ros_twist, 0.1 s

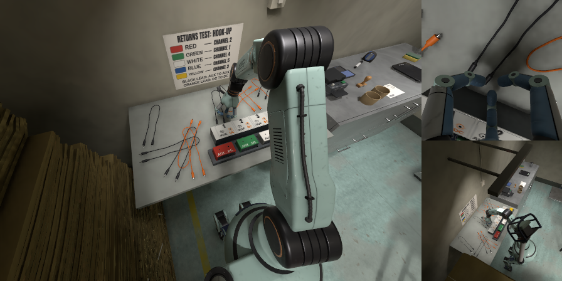R 538 -61 901, 2 17 -99, -11 -98 -17, 24, tips 0 -20 133, 17 10 132, -17 10 132. Base. Camera 39 188 1503, 51 -17 -85, -31 -95 0

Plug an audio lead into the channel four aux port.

twist: {linear: {x: 0.023, y: -0.006, z: -0.098}, angular: {x: 0.00, y: 0.00, z: 0.00}}
gripper: {position: 0.024}
thumb: {thumb_x: 0.000, thumb_y: 0.000, thumb_z: 0.000}
index: {index_x: 0.000, index_y: 0.000, index_z: 0.000}
middle: {middle_x: 0.000, middle_y: 0.000, middle_z: 0.000}
cmd_vel: {linear: {x: 0.000, y: 0.000}, angular: {z: 0.00}}
